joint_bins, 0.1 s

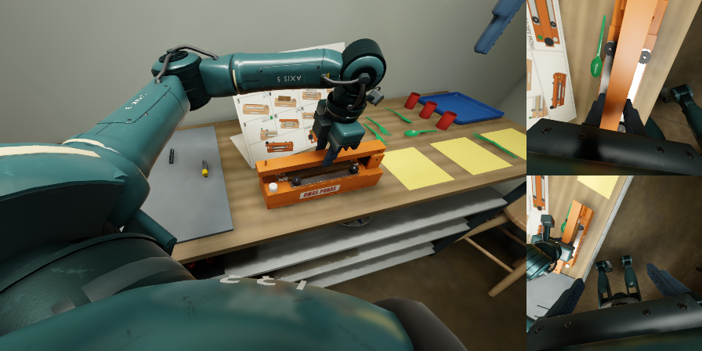R joints 149 14 -118 75 -34 99 -129, 412 -65 384, 0 0 -100, 0 -100 0, 110. L joints 92 32 -84 98 -95 100 24, 484 134 118, 10 11 -99, -64 -75 -15, 31. Torso joints 321. Base. Head 34 46. Camera 96 46 430, 57 39 -72, 57 -82 0

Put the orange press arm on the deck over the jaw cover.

128 128 128 128 128 128 128 255 128 128 128 128 128 128 128 1 128 128 128 128 128 128
